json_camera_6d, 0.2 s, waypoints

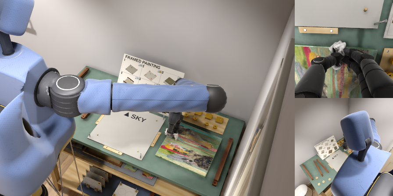R 151 196 2003, -5 72 70, 45 -60 66, 0, tips 0 -10 177, 15 3 178, -15 4 179. Base. Camera 1571, 5 -72 -70
{"arm": {"position": [0.151, 0.196, 2.003], "rotation": [-0.890, -0.350, 0.293, 0.453, -0.603, 0.657], "gripper": 0.000, "thumb": [0.000, -0.010, 0.177], "index": [0.015, 0.003, 0.178], "middle": [-0.015, 0.004, 0.179]}, "base": [0.000, 0.000, 0.000]}

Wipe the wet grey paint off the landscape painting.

{"arm": {"position": [0.169, 0.179, 2.028], "rotation": [-0.890, -0.349, 0.293, 0.453, -0.603, 0.657], "gripper": 0.000, "thumb": [0.000, 0.011, 0.167], "index": [0.015, -0.012, 0.170], "middle": [-0.015, -0.012, 0.170]}, "base": [0.000, 0.000, 0.000]}
